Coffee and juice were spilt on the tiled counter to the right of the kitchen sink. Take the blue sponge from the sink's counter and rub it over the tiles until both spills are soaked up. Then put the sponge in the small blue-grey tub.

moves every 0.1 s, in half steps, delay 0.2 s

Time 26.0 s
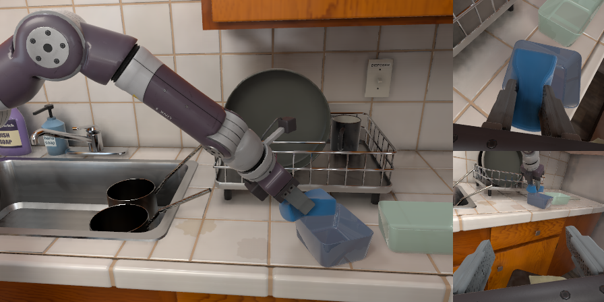C522 R439590318568507573570465438094e421522270 L537592409562573529535507407033e442515384

L541492502
L518490501
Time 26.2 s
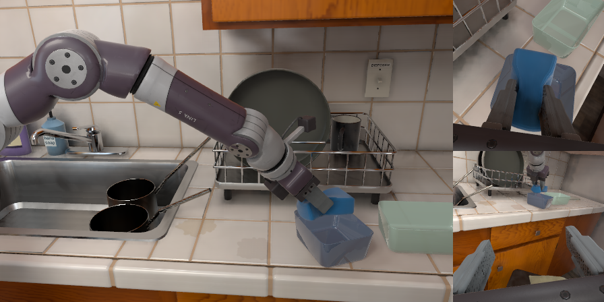C522 R439590318568507573570465438094e421522269 L544593409562573529536507407033e446522384

L504492501502500498500
hold
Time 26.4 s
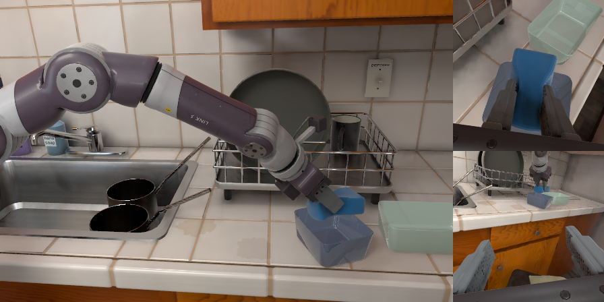C522 R439590318568507573570465438094e421522269 L547592409563572529535507407033e447524384

hold
L498498500
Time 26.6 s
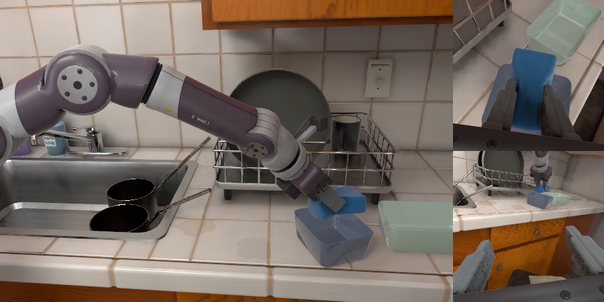C522 R439590318567507573570465439094e421522269 L547592409563572530536507407033e447524384

L493510497
L489524494
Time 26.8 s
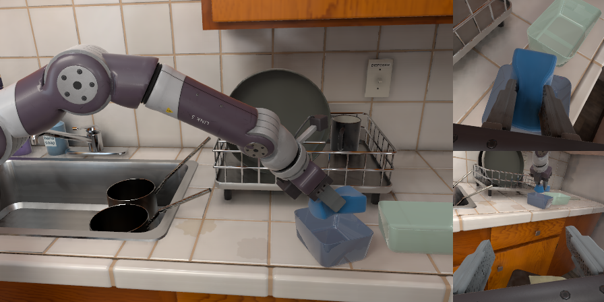C522 R439590318567507573570465439094e421522269 L547592409563572530536507407033e447524384

L491532493
L495534497
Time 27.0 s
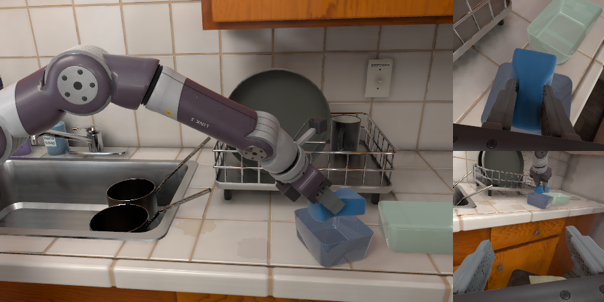C522 R439590318567507573571465439094e421522269 L546595408563572530536507407033e447524384

L498538498
L498540500500502500500
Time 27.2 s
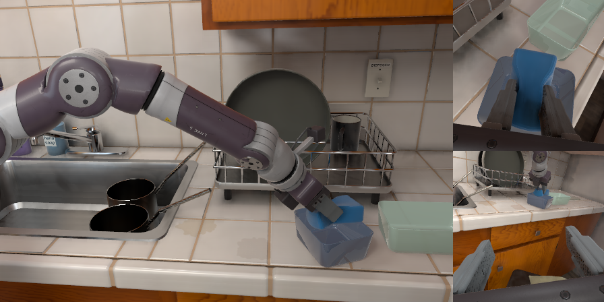C522 R439590318567507573571465439094e421522269 L546599408563572530536507407033e448526384

L498538500
L496534501
